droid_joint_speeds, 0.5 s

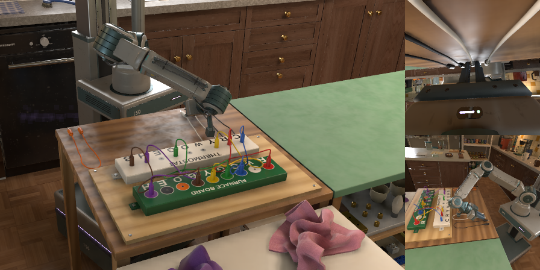R joints -127 -66 -113 94 -21 102 52, 435 -41 15, -75 35 -56, -43 -90 0, 11. Torso joints 411. Base. Camera 1477 -1138 770, -59 65 -49, 72 69 5

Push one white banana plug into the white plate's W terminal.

[0.10, 0.22, 0.20, 0.02, -0.04, 0.00, -0.08, 1.00, 0.000, 0.000, 0.000, 0.000]
